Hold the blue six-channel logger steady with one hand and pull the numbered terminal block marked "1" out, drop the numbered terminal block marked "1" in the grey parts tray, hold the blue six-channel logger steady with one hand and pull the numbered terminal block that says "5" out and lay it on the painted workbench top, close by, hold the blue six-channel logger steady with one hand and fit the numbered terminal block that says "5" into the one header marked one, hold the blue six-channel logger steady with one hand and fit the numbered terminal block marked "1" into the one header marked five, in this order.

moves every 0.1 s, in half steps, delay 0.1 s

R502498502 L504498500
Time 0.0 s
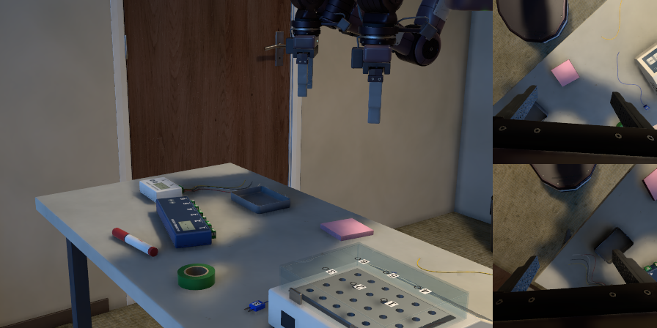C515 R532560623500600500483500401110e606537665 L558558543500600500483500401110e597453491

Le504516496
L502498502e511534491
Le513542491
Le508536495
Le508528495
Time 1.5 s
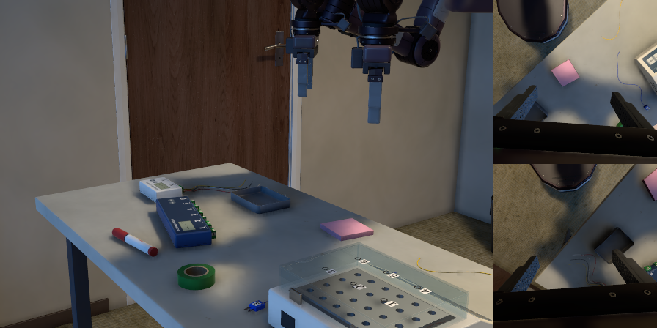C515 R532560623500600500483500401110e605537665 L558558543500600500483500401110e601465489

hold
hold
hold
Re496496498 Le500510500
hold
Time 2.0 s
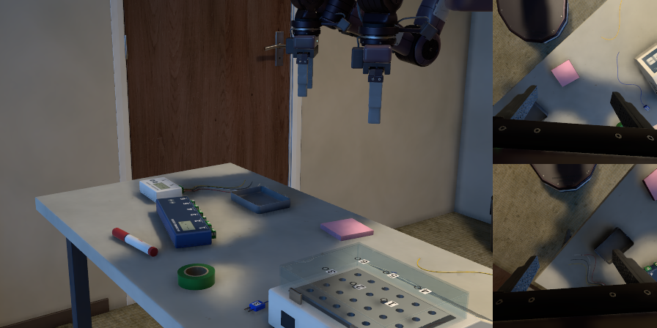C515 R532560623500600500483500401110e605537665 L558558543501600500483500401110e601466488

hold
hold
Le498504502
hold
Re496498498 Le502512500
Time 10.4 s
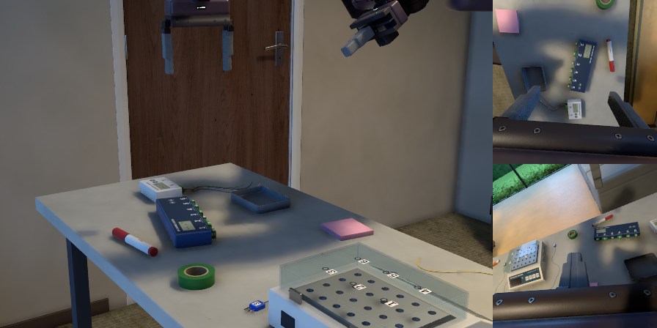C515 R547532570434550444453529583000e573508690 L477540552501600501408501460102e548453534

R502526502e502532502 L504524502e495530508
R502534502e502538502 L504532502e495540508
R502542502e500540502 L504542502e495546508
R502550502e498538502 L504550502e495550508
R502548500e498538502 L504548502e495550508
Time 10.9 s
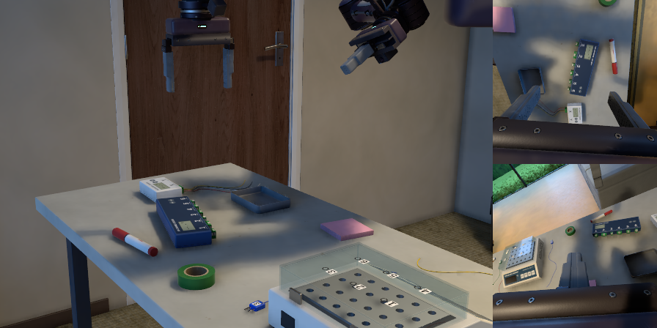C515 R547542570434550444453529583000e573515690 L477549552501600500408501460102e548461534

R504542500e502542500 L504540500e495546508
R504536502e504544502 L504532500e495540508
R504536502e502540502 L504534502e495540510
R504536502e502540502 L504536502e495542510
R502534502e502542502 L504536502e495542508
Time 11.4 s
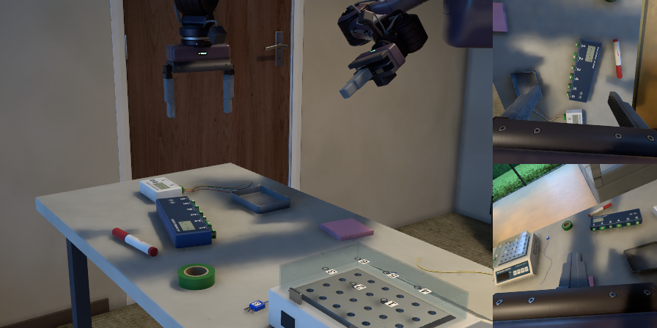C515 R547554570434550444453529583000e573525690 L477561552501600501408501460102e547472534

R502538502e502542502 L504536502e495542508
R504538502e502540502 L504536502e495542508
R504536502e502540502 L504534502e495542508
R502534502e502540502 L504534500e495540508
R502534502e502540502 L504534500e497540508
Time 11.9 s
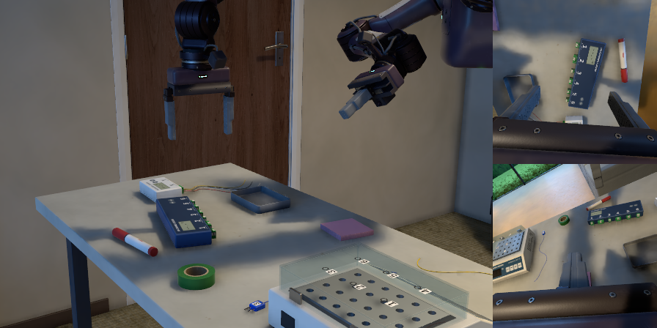C515 R547564570434550444453529583000e573536690 L477571552501600501408501460102e547483534

R502534502e502542500 L504534502e495540508
R502536500e502542500 L504536502e495542508
R504536500e502542500 L504534502e495540508
R504536502e502542502 L504534502e495540508
R504538502e502542502 L504536502e495542508
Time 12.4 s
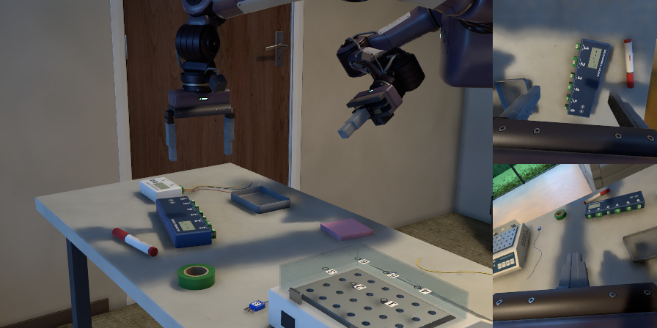C515 R547574570434550444453529583000e573546690 L477581552501600501408501460102e547493534

R502538502e502542502 L504536500e495542508
R502538500e502542500 L504536500e495542508
R502536500e502542500 L502534502e495542508
R504536502e502542502 L504536502e495542508
R504532502e504546502 L504532502e497540508
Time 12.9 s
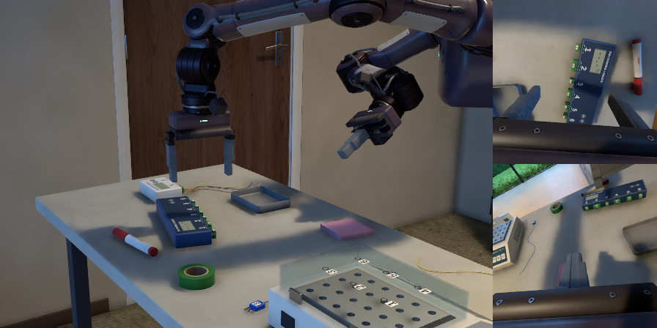C515 R547585570434550444453529583000e573557690 L477592552501600501408501460102e547504534

R502524502e508548501 L504522502e497534508
R502512502e506532500 L504510500e497522508
Re502512502
R504500500 L504500500
hold
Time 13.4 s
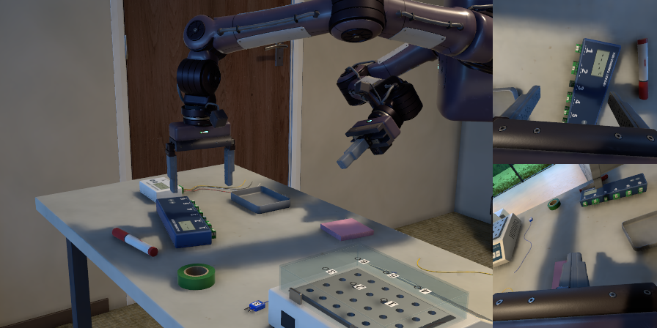C515 R547589570434550444453529583000e573566690 L477596552501600501408501460102e548510534

hold
L502500502
R502500502 L502500504
L495506508500502500500
L487516515500504502500
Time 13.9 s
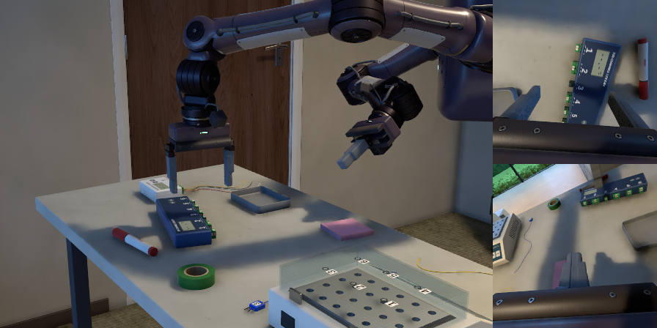C515 R547589570434550445453529583000e573565690 L477597553501600501408501460102e548510534

L474528526500508502500
L465536533498510502500
L463544535498510500500
L470544530500508500500
L483546519500506502500
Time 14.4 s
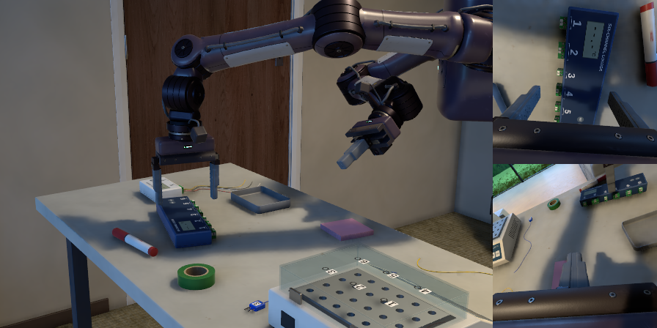C515 R547589570434550445453529583000e573565690 L468607560501600500406501467102e542518550

L495544508500502504460
L504534502500500502460
L506522500500500500460
L506510502
L506502502500500502460
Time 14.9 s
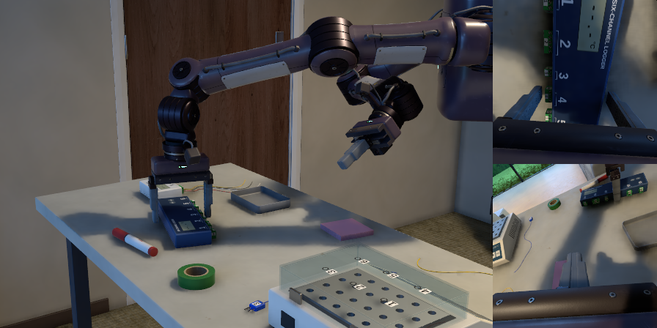C515 R547589570434550445453529583000e573565689 L466616562500600500405500469090e540528558

L506498500500500502460
L506498500500500500460
L506498500500500500460
L506498500500500502460
hold
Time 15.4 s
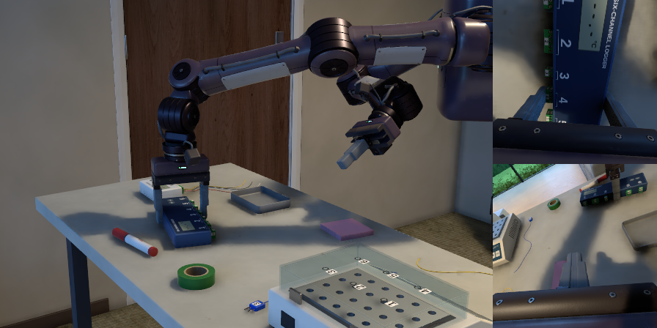C515 R547589570434550444453529583000e573565689 L466616562500600500405500469080e540528559

hold
L506498500500500500500
hold
L506494500
L506482500
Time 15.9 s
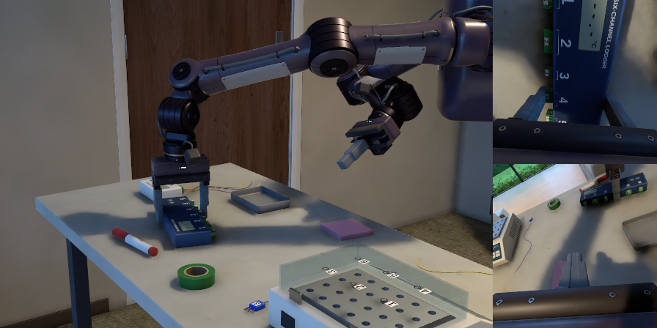C515 R547589570434550444453529583000e573565689 L466616562500600500405500469080e540528558

L508464501
L510442501500506500500
L518436497498516500500
L533454492500540500500
L545476487500562500500e517452437
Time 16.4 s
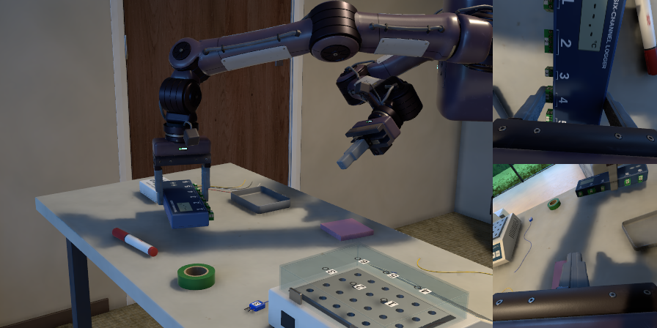C515 R547589570434550444453529583000e573565689 L467606561499600500402499479080e541520553

L549490486500570500500e521462439
L549494488500572500500e520476449
L547496488500574500500e519484455
L547494488500574500500e519492455
L547494488498572500500e519496459
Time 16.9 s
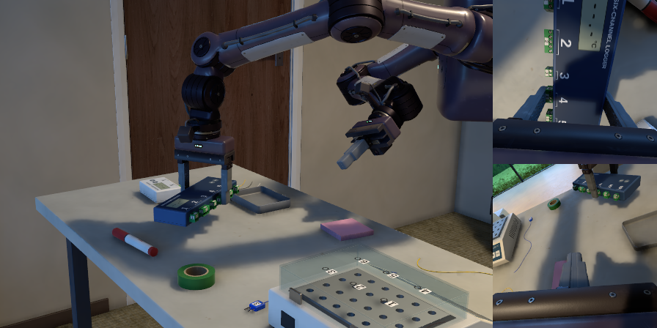C515 R547589570434550444453529583000e573565690 L480604557500600501411499546080e547510535

L547496486498572500500e521498461
L547496486500574500500e523496462
L545496487500574500500
L545494487500572500500e523500466
L547496488500572500500
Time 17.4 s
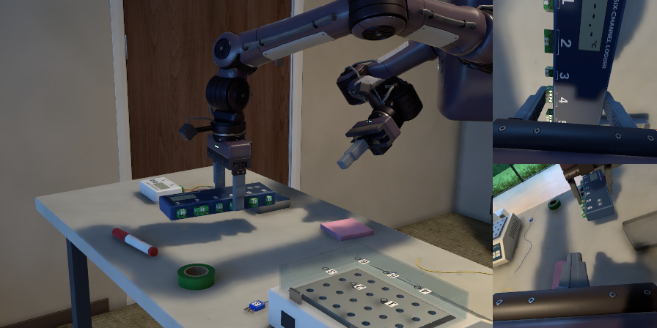C515 R547589570434550444453529583000e573565690 L492604553500600500462500593080e554508523

L547496486500574500500
L547496486500574500500
L547496486500574500500e527508468
L545496487500572500500
L545496487500572500500
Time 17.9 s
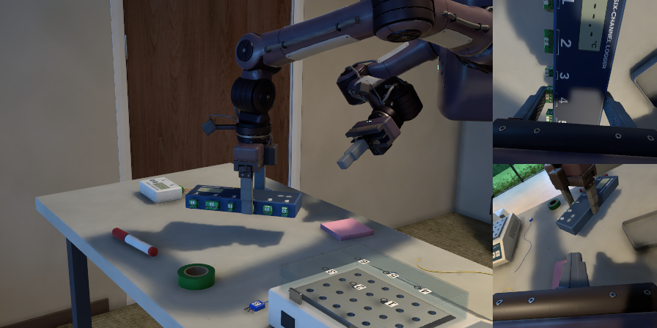C515 R547589570434550444453529583000e573565690 L504604548500600501532499595080e562508512

L545494485500574502500
L547496486500574500500
L547498488500572500500
L545498487500572500500e530518472
L543502487500568500500e528518476
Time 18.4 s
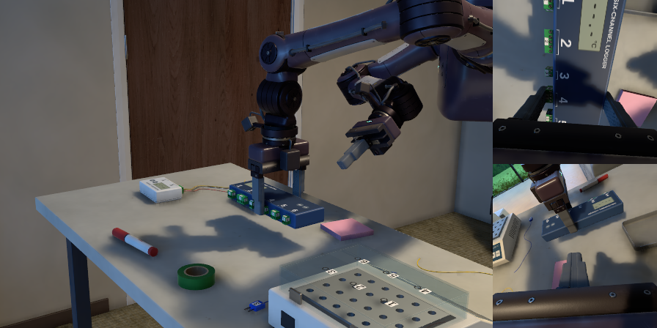C515 R547589570434550444453529583000e573565690 L516604544500600500586500551080e571509504

L535520491500554500500e519514483
L522534496500536500500e507522490
L512542497500518500500e498528496
L504540500e494524500
L502528502e492516503
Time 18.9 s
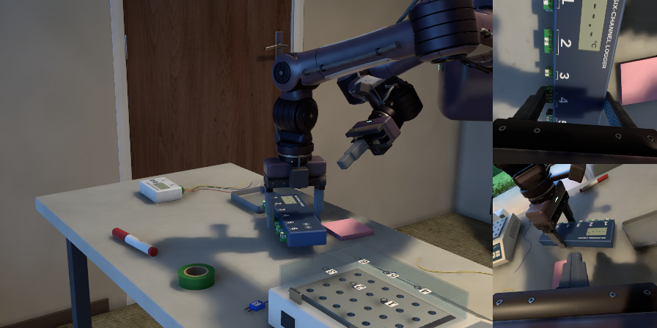C515 R547590570434550445453529583000e573565690 L522613542501600500599499517080e576515499

L502514502500498500518e496510500
L504504502e498504500
hold
hold
hold
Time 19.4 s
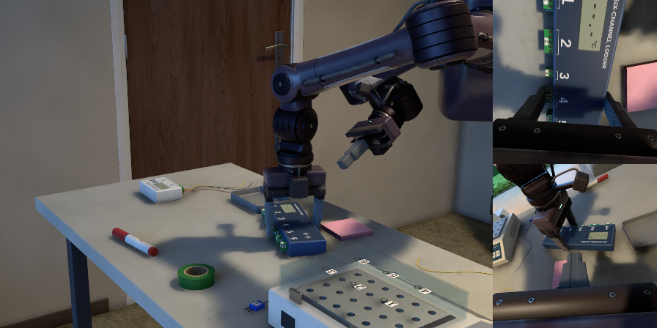C515 R547589570434550444453529583000e573565690 L522616542500600500598500518085e575518500

hold
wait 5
L504496502
hold
hold
L502486502
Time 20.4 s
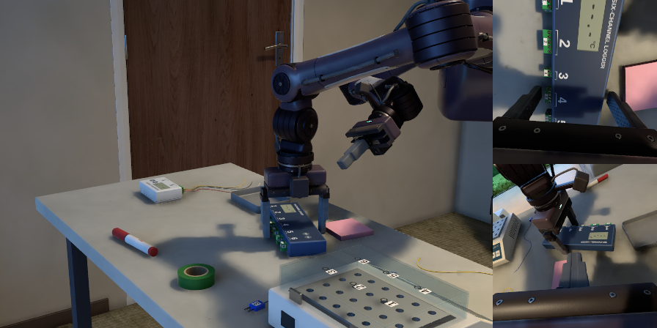C515 R547589570434550444453529583000e573565690 L522616542501600500598499518098e575518500

L502470502500498500460
L497452510500488500460
L491446517500470500460
L479462533500444500500
R500500500 L470488546500420500500
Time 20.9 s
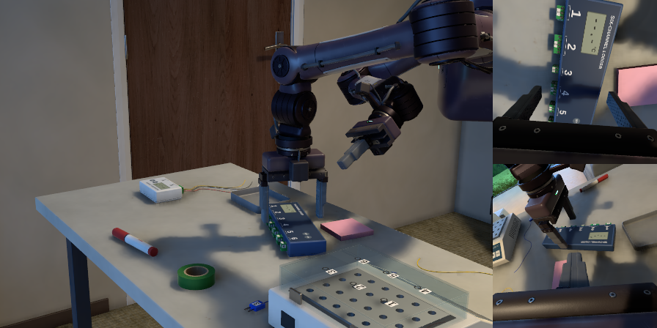C515 R547589570434550444453529583000e573565690 L521607544501600500596499529098e575516500

R492504493 L468500552500410500460
R481510485 L468502552500408500460e453492540
R464518469 L468502552500408502466
R451526454 L468500552500408502500
R440532447 L472500548500414500500
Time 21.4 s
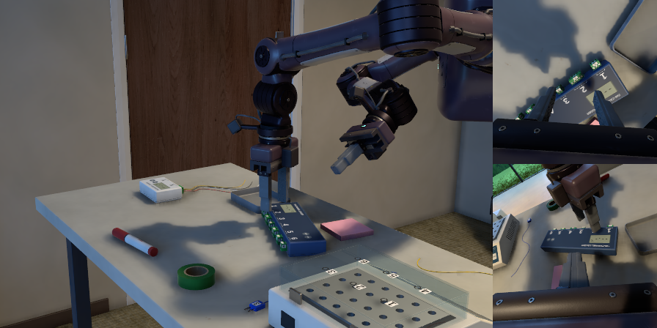C515 R543592566434550445453529583000e572565686 L512607557500600500544499590049e563514509

R436536445 L475500542500424500500e465500539
R438534447498500500500 L482500531500444500500e475486532
R446530452 L490498519500466502500
R464530467 L497496510500484502500
R483532483
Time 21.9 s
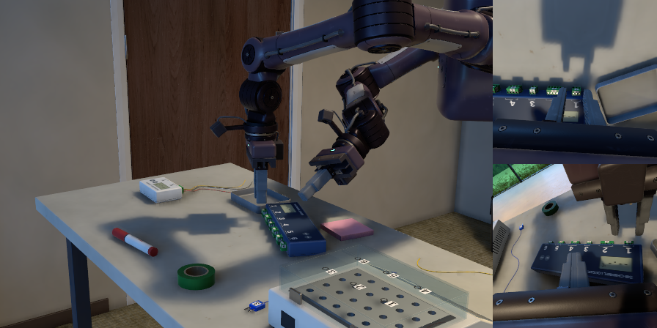C515 R525602551434550445453530583000e571565671 L506607567500600501485499599025e556513518

R494532496
R500528502
R506524504
R508524505
R508534507
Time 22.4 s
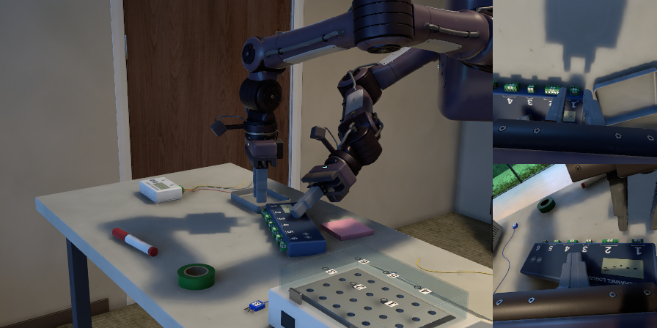C515 R523609549433549444453531583000e571565668 L506607567500600501483499599025e556513518

R510540507
R510542507 L500500500
hold
hold
hold
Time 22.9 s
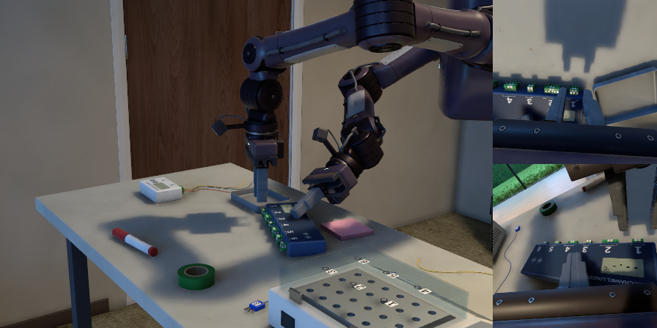C515 R523609549432545443452532582000e571565668 L506607567500600501483499599025e556514518

hold
hold
L498500498
hold
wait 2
L500508498500498500500
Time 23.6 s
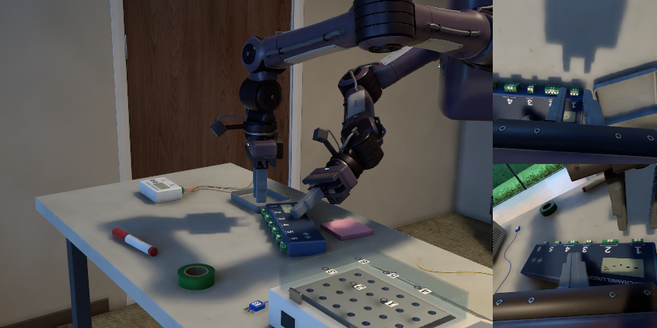C515 R523609549432545443452531582000e571565668 L506607567500600501483499599025e556514518

L498520498
L496532500500498498500
L498538500
L500530500
L500518498
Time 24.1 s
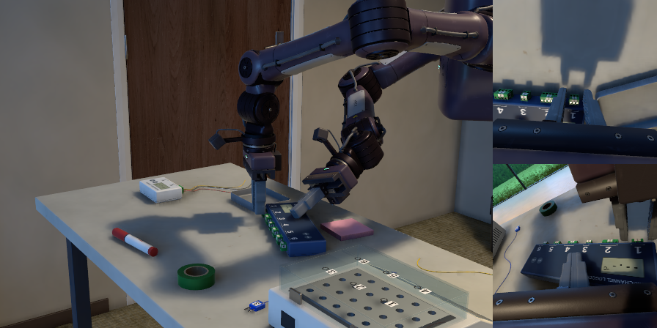C515 R523609549432545443452531582000e571565668 L505614567501600500481500598025e554516519

L500508498
hold
hold
L500500500500500500475
hold
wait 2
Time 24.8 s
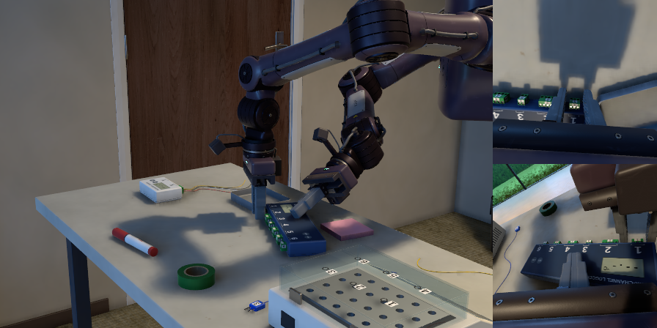C515 R523609549431545443452531582000e571565668 L505616567500600500481500598025e554518520

hold
hold
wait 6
L498500498
L492498497498500502500
L488498495498500504500
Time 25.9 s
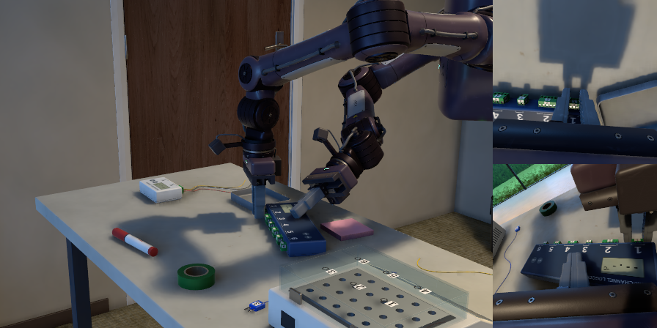C515 R523609549432545443452531582000e571565668 L505616567501600501482499598014e554518520

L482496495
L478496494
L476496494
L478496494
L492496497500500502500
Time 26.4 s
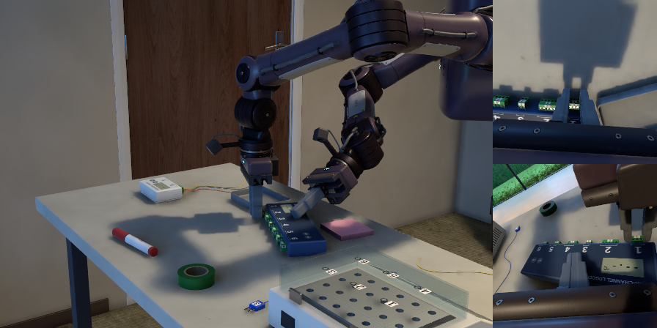C515 R523609549431545443452531582000e571565668 L503616566500600500481500598014e553518521

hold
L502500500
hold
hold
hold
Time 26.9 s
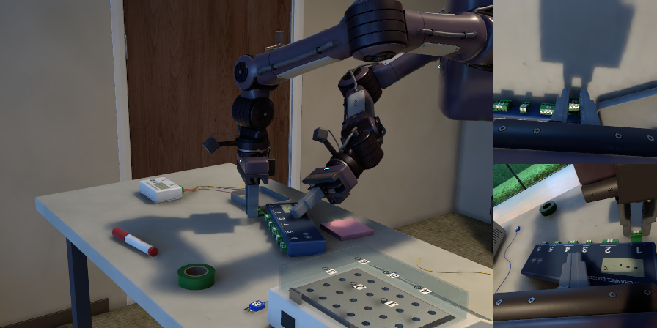C515 R523609549432545443452531582000e571565668 L501616566499600500481500598015e553518521

L502502502
hold
hold
hold
L500488500
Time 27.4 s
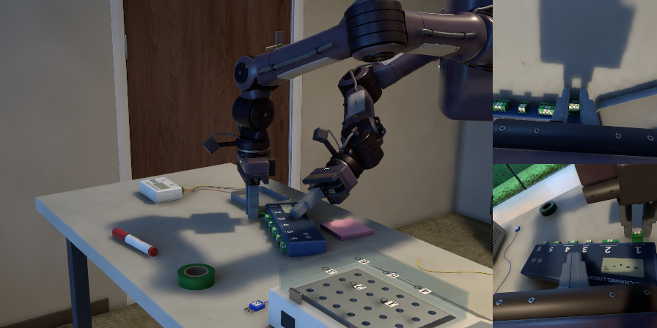C515 R523609549431545443452531582000e571565668 L502616566499600500481500598014e553518521

L500476502
L502468520
L503468542
L505478569e477488540
L507490587500500498500e470492556
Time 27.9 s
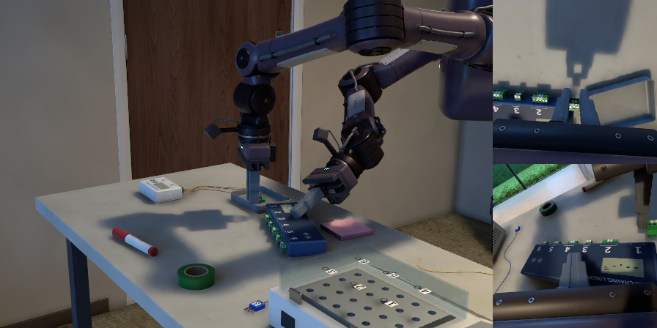C515 R523609549431545443452531582000e571565668 L502609573498600500481500598014e553515523

L507496589e469496560
L506498577
L504500552
L504500530
L501498514
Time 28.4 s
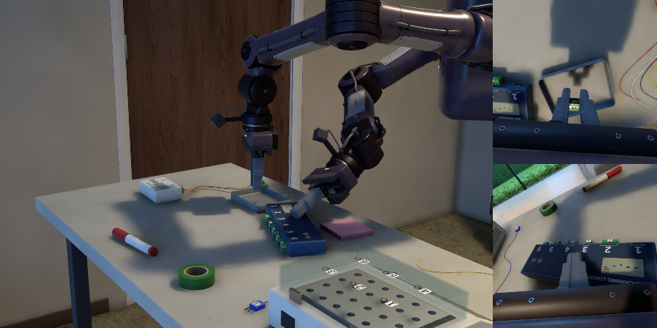C515 R523609549432545443452532582000e571565667 L504608592499600500481500598014e546514536

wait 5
L500500498
hold
hold
L500510498
L500522498500500498500
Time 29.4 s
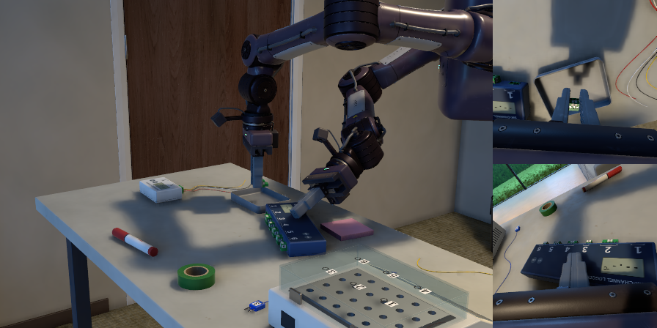C515 R523609549432545443452531582000e571565668 L504608593499600500481500598014e546514537

L500534498
L500538500502502500500
L500530500
L502520500500500500516
hold
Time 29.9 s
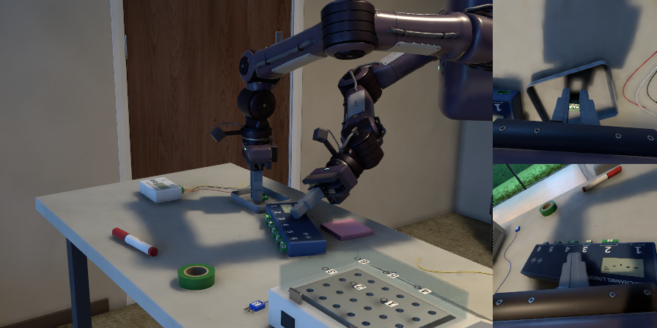C515 R523609549432545443452531582000e571565668 L504616593500600501482499598014e545518538

hold
L500500498
hold
hold
hold
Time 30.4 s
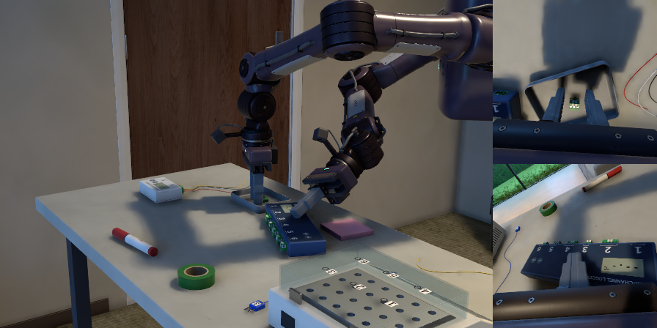C515 R523609549432545443452531582000e571565668 L504617593500600500482500598030e545519539

hold
R506542504 L500488498
R502542504 L500474496500500500495
L501460484
L505456464
L509470433
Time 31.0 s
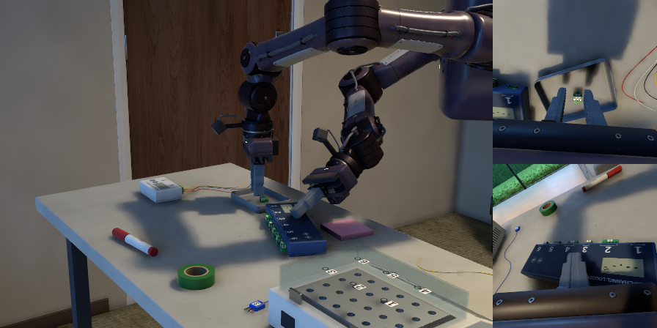C515 R523609549432546443452532582000e571565667 L504610591500600500482500598025e546517537

L511488407e535486434
L512498393
L512500393
L514502393
L514500395
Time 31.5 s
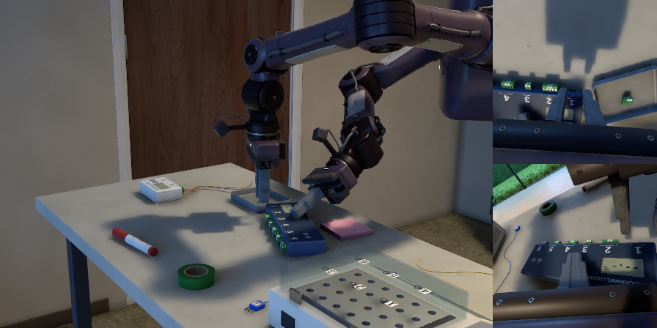C515 R523609549432546443452531582000e571565668 L507608565500600500482500598025e556514518

L514498395
L514500397
L512500403
L511500415
L509500436e528502480
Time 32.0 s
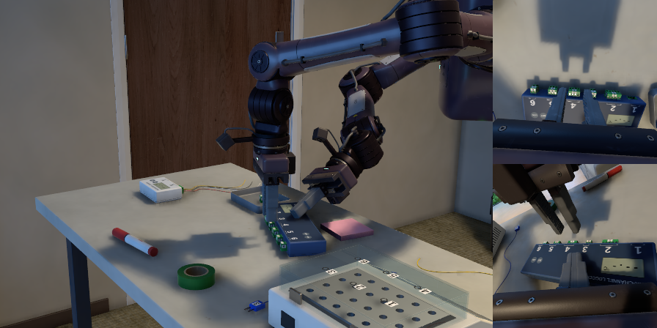C515 R523609549432546443452531582000e571565668 L511607538500600501482499598025e570517503

L505500460e517496489
L501500482
hold
hold
L500512500
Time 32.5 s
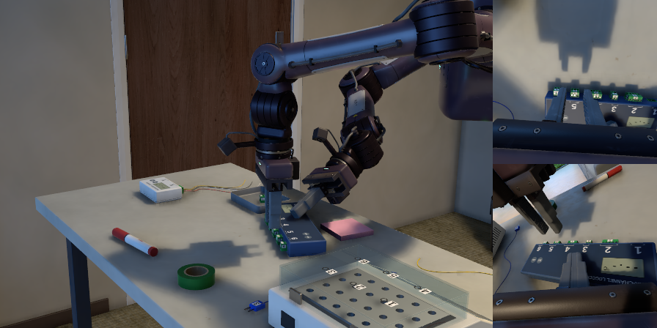C515 R523609549432546443452531582000e571565668 L512607530500600500482500598025e575517500

L500524502
L500534500
L500538500
L500532500
L498520500
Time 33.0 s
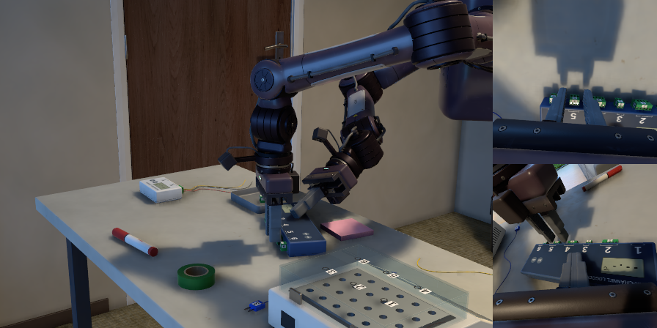C515 R523609549432546443452531582000e571565668 L512614530501600500482500598025e573518500

hold
hold
L500502500500498500475
hold
hold
